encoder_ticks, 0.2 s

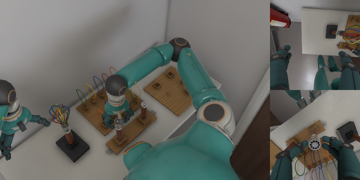R joints 87 53 -63 125 -88 94 -151, 351 -99 174, 0 1 -100, 49 87 1, 37, tips 0 -28 145, 12 27 146, -12 27 146. L joints 113 71 -71 102 -67 102 -31, 430 209 352, 2 1 -100, 0 -100 -1, 126, tips 0 75 145, 12 -74 147, -12 -74 147. Torso joints 473. Base. Camera -105 275 1155, 42 -43 -80, -72 -70 0
3042,2652,1334,3466,1048,3123,329,37,0,-28,145,12,27,146,-12,27,146,3333,2859,1238,3213,1288,3208,1697,126,0,75,145,12,-74,147,-12,-74,147,473,0,0,2048

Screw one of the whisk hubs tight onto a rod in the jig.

3042,2652,1334,3466,1048,3123,331,30,0,-23,145,12,23,146,-12,22,146,3333,2859,1238,3213,1288,3208,1697,126,0,75,145,12,-74,147,-12,-74,147,473,0,0,2048
